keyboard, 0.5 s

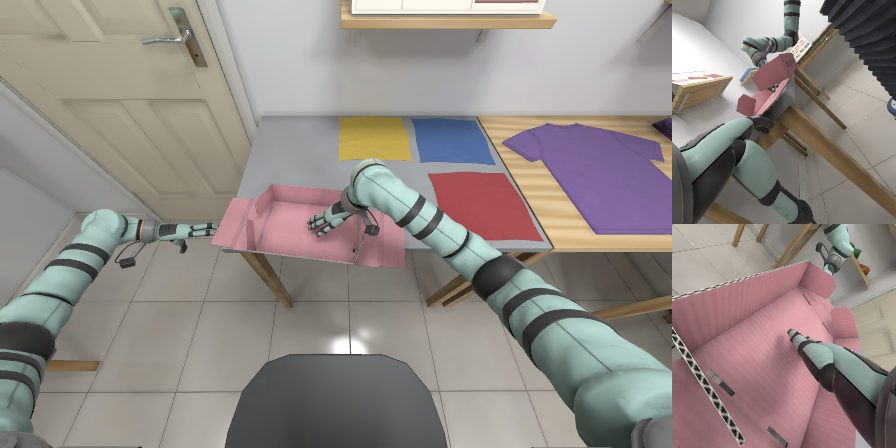R 16 509 313, 23 97 7, -96 22 16, 25, tips 47 87 63, 23 121 81, 4 129 86. L -379 577 304, 36 93 9, -90 37 -22, 81, tips 13 31 89, 18 -110 90, 4 -111 91. Base. Head 0 45. Camera 1280, 0 84 54, 100 0 0

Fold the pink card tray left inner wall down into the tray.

R> x15 L> d7 r21 s1
